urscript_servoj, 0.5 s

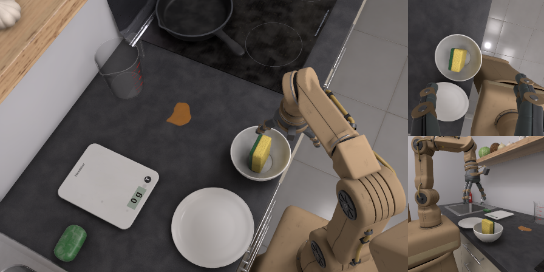R joints 42 -4 106 -29 84 99, 233 -183 217, 4 -14 -99, -96 -27 0, 106, tips 0 -63 122, 10 62 123, -10 62 123. Torso joints 496. Camera 148 286 1067, 26 -40 -88, -89 -46 -5
servoj([0.7404, -0.0733, 1.8553, -0.5088, 1.4736, 1.7281])
rq_move(0)
set_thumb([0.000, -0.063, 0.122])
set_index([0.010, 0.062, 0.123])
set_middle([-0.010, 0.062, 0.123])
set_torso([0.496])

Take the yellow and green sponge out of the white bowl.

servoj([0.7913, 0.0078, 1.9783, -0.2062, 1.1213, 0.8414])
